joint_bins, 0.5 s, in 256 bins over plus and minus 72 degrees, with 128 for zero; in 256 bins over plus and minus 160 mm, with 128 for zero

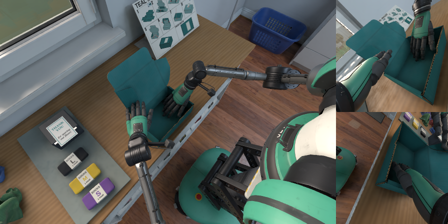R joints 34 27 -43 94 53 -77 -37, 448 -78 788, -3 -21 -98, 24 95 -21, 31, tips 57 103 74, 26 142 98, 4 157 97, -17 145 98, -40 123 85. L joints 14 44 -22 111 57 -47 -14, 490 156 864, 21 -19 -96, -73 63 -28, 30, tips 55 -104 74, 27 -144 96, 5 -154 102, -16 -145 98, -40 -123 85. Torso joints 283. Base. Camera 248 317 1545, 27 -37 -89, -77 -64 3

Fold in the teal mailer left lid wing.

128 128 128 128 128 128 128 43 127 128 128 128 128 128 128 128 128 128 128 128 128 128 128 117 137 135 137 131 131 129 79 128 128 128 128 128 128 128 128 128 127 127 126 128 128 128 128 128 128 128
